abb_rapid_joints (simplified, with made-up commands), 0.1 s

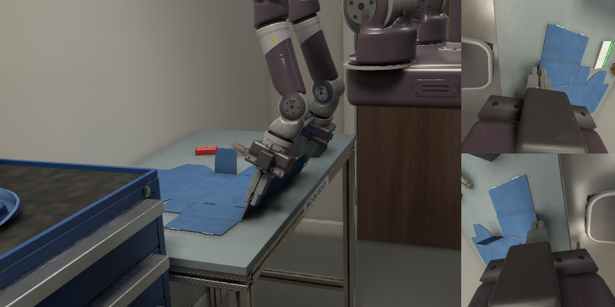R joints -20 44 52 101 35 -41 82, 351 -170 837, 40 -25 -88, -91 -2 -41, 2. L joints -19 44 53 101 35 -40 81, 342 179 834, 37 27 -89, 92 1 38, 6. Torso joints 817. Base. Camera -206 1253 1266, 47 -84 -26, -88 -47 -6
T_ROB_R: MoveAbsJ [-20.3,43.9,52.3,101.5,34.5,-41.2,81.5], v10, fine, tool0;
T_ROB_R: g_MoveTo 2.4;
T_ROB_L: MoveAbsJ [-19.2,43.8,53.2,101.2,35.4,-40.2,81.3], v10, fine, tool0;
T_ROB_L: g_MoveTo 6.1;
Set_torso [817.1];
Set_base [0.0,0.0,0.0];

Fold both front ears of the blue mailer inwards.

T_ROB_R: MoveAbsJ [-20.6,44.5,51.4,102.2,34.0,-43.6,72.0], v40, fine, tool0;
T_ROB_R: g_MoveTo 0.0;
T_ROB_L: MoveAbsJ [-19.4,44.2,52.4,102.0,34.4,-43.1,72.4], v50, fine, tool0;
T_ROB_L: g_MoveTo 0.0;
Set_base [0.1,0.1,0.0];
